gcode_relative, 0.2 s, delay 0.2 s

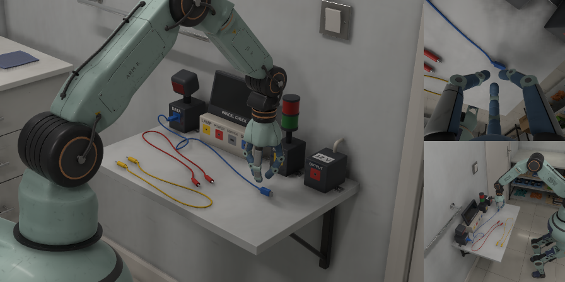R 500 -164 841, -1 0 -100, -30 -95 0, 19, tips 0 -18 147, 15 9 147, -15 9 146. Base. Camera -916 -806 1666, 79 44 -43, 49 -87 1

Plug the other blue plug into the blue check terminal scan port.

G91 G1 X2.2 Y1.5 Z-4.0 A0.0 B0.0 C0.9 S19.5
